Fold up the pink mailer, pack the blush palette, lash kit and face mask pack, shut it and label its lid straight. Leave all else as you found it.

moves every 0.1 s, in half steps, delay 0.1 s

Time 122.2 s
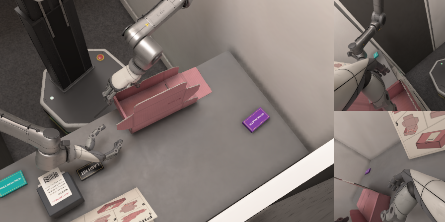C567 R464811355553523582570542443064t512511634i525591635m506591635r489592631e346768375 L473802397502600497588500547104t509510633i525388635m507387636r488387631e536741485

hold
L499498502500498500500
L501494498503492503500e496510500
L502486494507484509500e490522504
L506476490511472515500e483536510
L515468489517462522500e478548517
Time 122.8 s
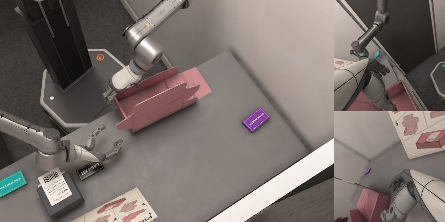C567 R464811356553523582570542443064t512511634i525591635m506591635r489592631e346769375 L473801396498600500585501553104t509510633i525389635m507387636r488387631e535743486

L528466490523454529500e471558523
L539466495527446533500e464566528
L552470505531440539500e459570535
L568478518536436543500e455572540
L578486531541436547500e450570542
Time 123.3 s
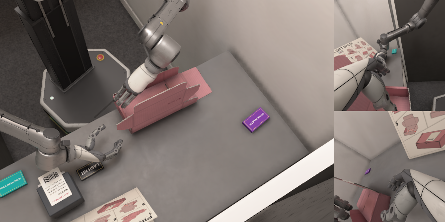C567 R464811355553523582570542443064t512511634i525591635m506591635r489592631e346769375 L481792395466593514551505586104t509510633i525389635m507387636r488387631e527759494

L584498544543438548500e447564543
L583510556543442548500e447558545
L579518566539448547500e449550544
L567524567534454543500e454542537
L553524561530464537500e462532529
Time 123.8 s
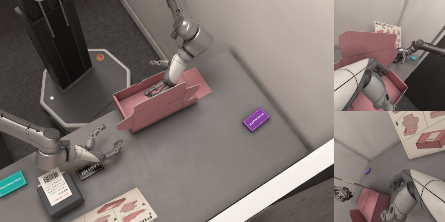C567 R464811356553523582570542443064t512511634i525591635m506591635r489592631e346768375 L501791407421561512499479598104t509510633i525389635m507387636r488387631e513776507

L537520552523474527500e472522521
L524514536515484517500e484512513
L510506517
L502500505502500501500
hold
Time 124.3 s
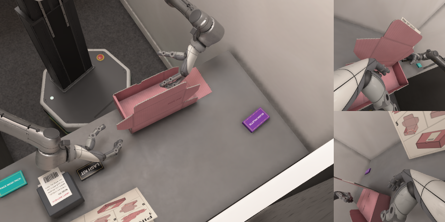C567 R464811356553523582570542443064t512511634i525591635m506591635r489592631e346768375 L510795418408540502484460590104t509510633i525389635m507387636r488387631e505782513

hold
hold
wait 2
L499496502
hold
hold
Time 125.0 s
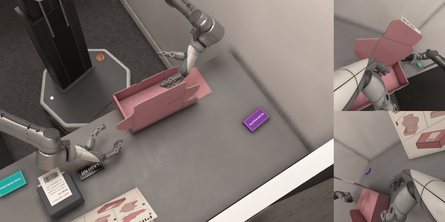C567 R464811356553523582570542443064t512511634i525591635m506591635r489592631e346769375 L510795417408540502485460590104t509510633i525389635m507387636r488387631e506782513

R497498507497500501500 L500498504
R488494528489498506500t499496500i500503500m500503500r500503500 L508496508
R480488552480498511500i500504500r500504500 L514494512
R478484562474496515500 L520492515
R483482562472496516500 L520492515
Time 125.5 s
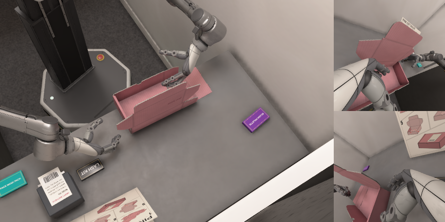C567 R461810363550534579568541439070t512508634i525594635m506594635r489595631e340766376 L512794419408540502485460590104t509510633i525389635m507387636r488387631e507782514

R486482559471496518500 L520494515
R491482559472496516500 L521494513
R495482559472496516500 L521494513
R499480558472496516500 L518494514
R507478557471496518500 L511494511
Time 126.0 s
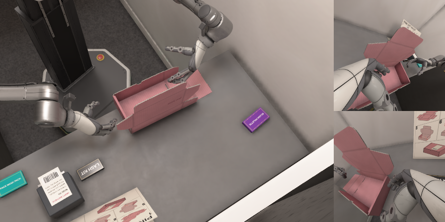C567 R458807378540562567564534431071t512507634i525595635m506594635r489596631e333765379 L518792422408540502485460590104t509510633i525389635m507387636r488387631e510780515

R515476556471494518500
R529476549472494516500
R541480543472496516500
R548484535471496518500
R554488527471494518500
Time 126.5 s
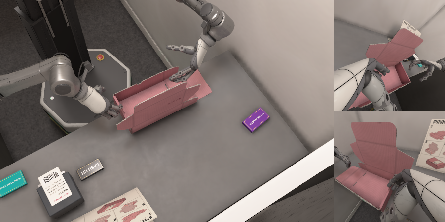C567 R464802390526584548562524425071t512507634i525595635m506594635r489596631e346773381 L519792423408540502485460590104t509510633i525389635m507387636r488387631e511779516

R556494521471494518500
R558496516471496518500
R558498511469496517500e610496485
R557500509472496516500e607490488
R557504509472496516500
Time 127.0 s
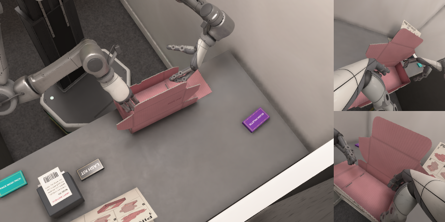C567 R480802393509597523561513422071t512507634i525595635m506594635r489596631e375776377 L519792423408540502485460590104t509510633i525389635m507387636r488387631e511779516

R555512508472496516500
R553530507479496513500 L497498501
R548550505488498508500t500499500i500501500m500501500
R527560503t500497500i500503500m500503500r500503500
R506560500498500499500t500499500i500501500m500501500r500501500e496508509
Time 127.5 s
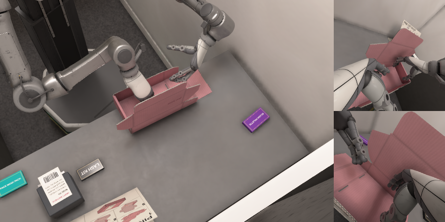C567 R494810394496600504562506422072t511507634i525595635m506595635r489596631e397775379 L519792423408540502485460590104t509510633i525389635m507387636r488387631e511779516

R495556502t499497500i500503500m500504500r500503500e489508506
R495550502t500499500i500501500m500501500r500501500
R497542503t499496500i500504500m500504500r500504500
R497534503t499493500i500506500m500507500r500507500
R497524501t498490500i500509500m500510500r500510500
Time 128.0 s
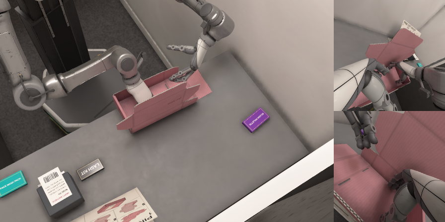C567 R494824394496600504562506422080t511503634i525600635m506599635r489600631e396778383 L519792423408540502485460590104t509510633i525389635m507387636r488387631e511779516

R497516501t499491500m500509500r500508500
R497512501t499495500i500505500r500505500
R498510499 L498500499500498500500
R498510499 L507514494503494503500
R494508500 L514528488506492507500
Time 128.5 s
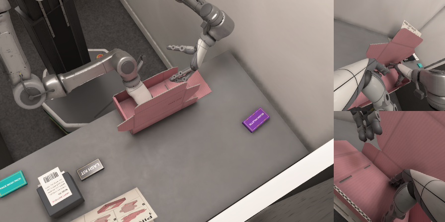C567 R494829394497600504562505422100t509492634i525609635m506609635r489610631e395779384 L519793422408540501484460590104t509510633i525389635m507387636r488387631e511779516

R477508497500498500500 L518534484505490509500
R459506489m500500501e464496483 L518534482505488509500
R440506483504498502500 L517532481506488507500
R427506483504498502500 L516530478506490507500
R423506483503498503500m498497501 L516528478506490507500
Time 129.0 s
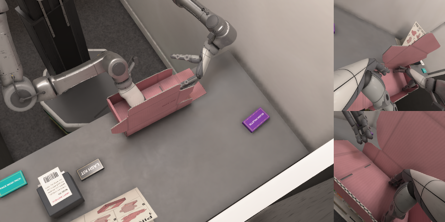C567 R485829392498600503564503423101t509494634i525609635m508612634r489610631e387778381 L525802417405532494479453586104t509510633i525389635m507387636r488387631e511779512

R425506482503498503500m498496501 L518528477508488508500
R435506484503498503500t500499499m498496502e443486481 L519526475508488508500
R449506487503498503500m498495502e455486483 L516522472506488507500
R468510493e475492492 L509518467506488507500
R484514498t500499500m498494502 L502516464506488507500
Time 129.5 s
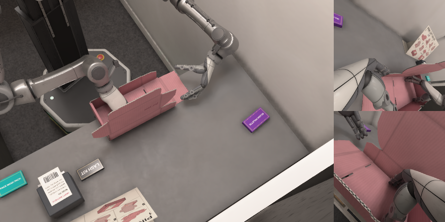C567 R470829388498600502566503425101t509493633i525609635m507612635r489610631e370776377 L529809410404524486475446581104t509510633i525389635m507387636r488387631e512776504

L491510464505492504500
Rm497493501 L480510466504496502500
Rm497492502 L470508468
L464504472
Rm497492502 L462502476
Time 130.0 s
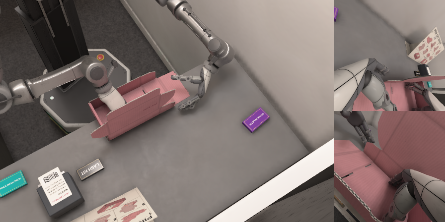C567 R470829388499600501567502425101t509493634i525609635m508612635r489610631e369776377 L525812400404522483473443577104t509510633i525389635m507387636r488387631e510775497

Rm496491502 L463502480
L475500487e494504500
Rm496490502 Le504498502
hold
Rm497490502
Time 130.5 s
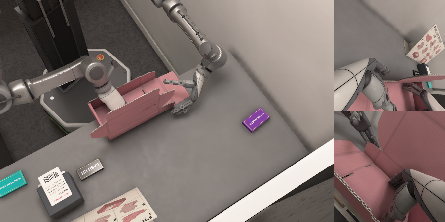C567 R470829388499600501567502426101t509493634i525609635m506611635r489610631e369776377 L519813397404522482473443577104t509510633i525389635m507387636r488387631e507777496

Rm497490502
Rm497489502
hold
Rm498489502 L496500498
hold
Rm498488502 L498498499
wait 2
Rm498488502 L496496524
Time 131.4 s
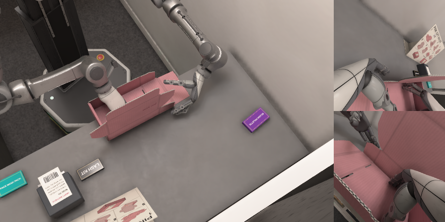C567 R470829388499600501567502425101t509493634i525609635m506611635r489610631e369776377 L519813397404522482473443577104t509510633i525389635m507387636r488387631e507777496

L493494549497500501500
Rm498488502 L481496557495498502500
L465498553495498502500
L455498540495498502500
L452498527492496503500
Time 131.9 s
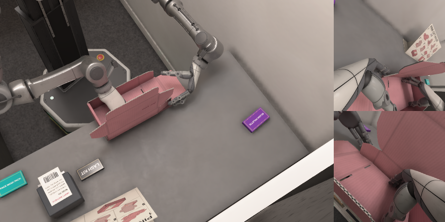C567 R470829388499600501566502425099t509493634i525609635m506606635r489610631e369776377 L515812407404521480472445579104t509510633i525389635m507387636r488386631e502784508

Rm499493502 L450500516492496503500
Rm499494502 L449500507494498504500m500501500
Rm499495502 L450500496494498504500e475512518
Rm499496502 L449502487492498503500e487506516
Rm499497502 L453502478492498503500e488506504
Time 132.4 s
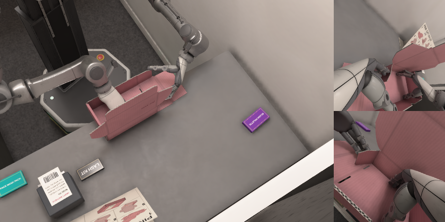C567 R470829388499600501566502425098t509493634i525609635m506606636r489610631e369776377 L503812411405518476470449581104t509510633i525388635m506387635r488386631e492790517

L459502470495498502500e493502495
Rm500498501 L469502465495498502500e504498491
Rm500499501 L480502466495498502500e504496484
L489502474497498501500i501498499
Rm500500502 L494502482i501497499
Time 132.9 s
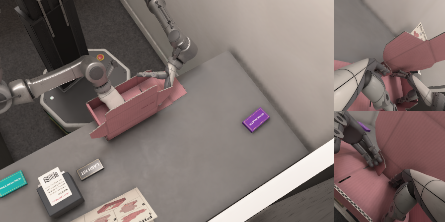C567 R469829388499600501566502425099t509492634i525609635m506606635r489610631e369776377 L493813403405514473469453583104t509510633i525389635m506387635r488386631e490790516

Rm500501502 L497500492498498499500
Rm500501501 L500498500i500497499
Rm500502501 L506498518503502499500m501498500
L516498535504504500500
L532496544507504499500
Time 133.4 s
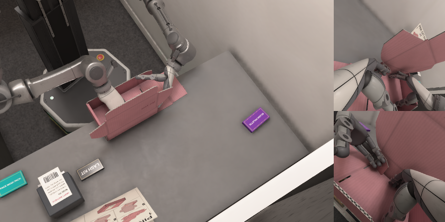C567 R469829388499600501566502425099t509492634i525609635m507607635r489610631e369776377 L493813402405515472469453583104t509510633i525389635m506388635r488387631e490790516

Rm499503501 L543494546507504499500i500497499
L538500555503502499500
L526506563496498500500i500499500
Rm500504501 L520506567493496501500
L520506567495496502500
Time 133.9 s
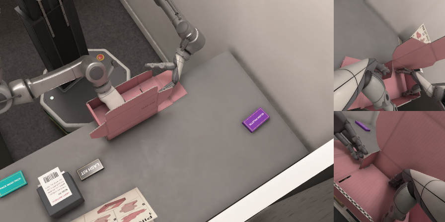C567 R469829388499600501566502425099t509492634i525609635m506607635r489610631e369776377 L502813416405516474469452582104t509510633i525387635m507387636r488387631e494789526

Rm500505502 L525506565495498502500
L528504562495498502500
L526504563495496502500
Rm500505501 L516504565493496501500
Rm500506501 L498502566493496501500
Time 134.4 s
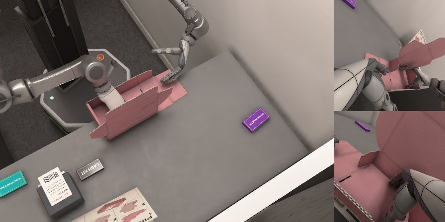C567 R469829388499600501566502425099t509492634i525609635m506608636r489610631e369776377 L509814434406513469467456583104t509510633i525388635m507387636r488387631e493788540

L480502563494498504500
Rm500507500 L461502547494498504500
L449502529495498502500
L464502513497498501500
Le485504500
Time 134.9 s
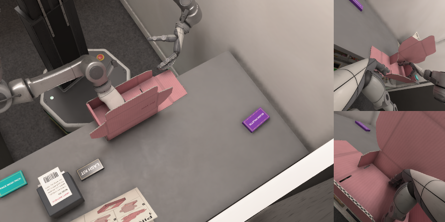C567 R469829388498600501566502425100t509492634i525609635m506608635r489610631e369776377 L502815449407510466465460585104t509510633i525388635m507387636r488387631e483789554

Rm500507500 L499500497
hold
hold
hold
L471500486497498501500
